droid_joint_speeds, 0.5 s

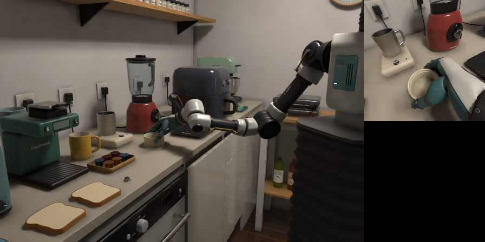R joints 19 22 82 -17 -59 107, 585 -483 40, 71 4 -71, 5 -100 0, 86, tips 15 -4 125, 21 98 125, 4 97 125, -12 94 122, -28 97 106. Torso joints 401. Camera 858 746 410, -30 -92 -23, -95 31 0

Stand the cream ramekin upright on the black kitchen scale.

[0.03, 0.02, 0.14, 0.00, -0.21, 0.00, 0.30, 0.002, 0.047, -0.001, -0.002, -0.024, 0.002, 0.000, -0.013, 0.000, 0.000, -0.004, 0.000, 0.000, -0.007, 0.002, 0.000]
